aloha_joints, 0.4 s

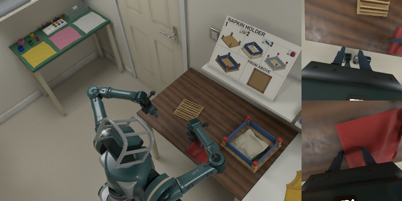R joints 93 19 -104 89 -88 81 67, 474 -63 780, 0 -7 -100, 2 -100 7, 56. L joints 117 66 -107 127 -83 77 -119, 395 231 902, 21 -13 -97, 1 -99 13, 40. Torso joints 264. Base. Camera -168 -658 2369, 33 53 -78, 73 -67 -14
[2.039, 1.154, -1.862, 2.210, -1.456, 1.352, -2.079, 0.36, 1.631, 0.340, -1.814, 1.550, -1.529, 1.412, 1.177, 0.51, 0.264, 0.000, 0.000, 0.000]

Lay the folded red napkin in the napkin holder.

[2.038, 1.153, -1.862, 2.209, -1.456, 1.352, -2.080, 0.36, 1.617, 0.338, -1.821, 1.544, -1.541, 1.400, 1.176, 0.51, 0.264, 0.000, 0.000, 0.000]
